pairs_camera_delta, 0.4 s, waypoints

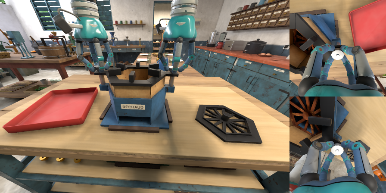R 94 -92 308, 0 85 52, 98 11 -18, 26, tips 0 -22 123, 21 0 124, 0 18 124, -20 0 123. L -151 -98 320, -1 85 52, -80 31 -51, 26, tips 0 19 124, 20 0 124, 0 -21 124, -20 0 124. Base. Head 6 32. Camera 270, 0 -85 -52

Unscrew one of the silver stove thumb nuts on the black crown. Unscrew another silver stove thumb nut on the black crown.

R: position x=-3 y=+0 z=+1 rotation rx=-0.2 ry=-40.3 rz=-24.9 grip=-17 thumb thumb_x=+0 thumb_y=+11 thumb_z=-5 index index_x=-16 index_y=+0 index_z=-8 middle middle_x=+0 middle_y=-16 middle_z=-8 ring ring_x=+15 ring_y=+0 ring_z=-7 | L: position x=+1 y=+0 z=+1 rotation rx=+0.4 ry=-40.3 rz=-24.9 grip=-18 thumb thumb_x=+0 thumb_y=-13 thumb_z=-7 index index_x=-22 index_y=+0 index_z=-11 middle middle_x=+0 middle_y=+20 middle_z=-10 ring ring_x=+20 ring_y=+0 ring_z=-11 | base forward=+0 left=+0 turn_left=+0.0
